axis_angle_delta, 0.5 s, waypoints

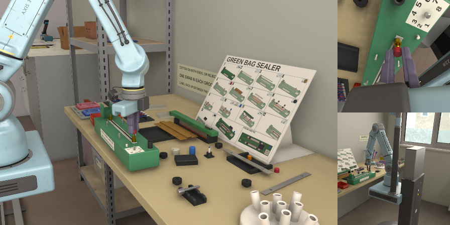R 420 -100 100, 0 0 -100, -83 -56 0, 12. Base. Camera 80 -977 417, 44 85 -28, 89 -46 0

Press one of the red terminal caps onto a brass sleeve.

position: 0.0 0.0 -0.5; rotation: 0.37 -0.85 0.38 0.1; gripper: 0.0
base: 0.0 0.0 0.0
